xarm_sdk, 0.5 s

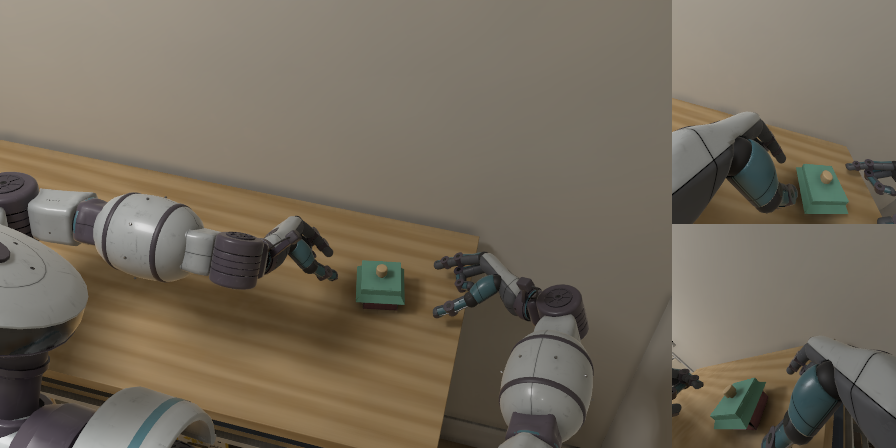R 803 -419 866, -19 86 -47, 97 23 1, 71, tips 21 -4 153, 21 120 155, 9 54 93. L 726 -203 933, 32 -63 -71, -89 -46 0, 23, tips 21 -28 153, 22 -88 155, 9 -54 92. Base. Camera -297 -539 2055, 69 22 -69, 33 -95 3
right.set_servo_cartesian([803.3, -419.1, 866.0, 178.5, -62.2, 104.4])
right.set_gripper_position(506)
right.move_thumb(21.3, -4.3, 153.1)
right.move_index(20.9, 119.7, 155.0)
right.move_middle(8.8, 54.1, 92.6)
left.set_servo_cartesian([726.4, -203.4, 933.3, 179.8, -44.7, -62.7])
left.set_gripper_position(164)
left.move_thumb(21.3, -27.7, 153.3)
left.move_index(22.0, -88.3, 155.3)
left.move_middle(8.8, -54.1, 92.2)
base.move(0.0, 0.0, 0.0)

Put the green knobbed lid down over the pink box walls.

right.set_servo_cartesian([803.3, -419.3, 865.8, 178.6, -62.2, 104.4])
right.set_gripper_position(509)
right.move_index(20.8, 119.8, 155.0)
right.move_middle(8.8, 54.1, 92.7)
left.set_servo_cartesian([724.0, -198.9, 933.5, 179.7, -44.5, -62.6])
left.set_gripper_position(166)
left.move_thumb(21.0, -27.5, 153.4)
left.move_index(21.6, -88.1, 155.2)
left.move_middle(8.8, -54.2, 92.5)
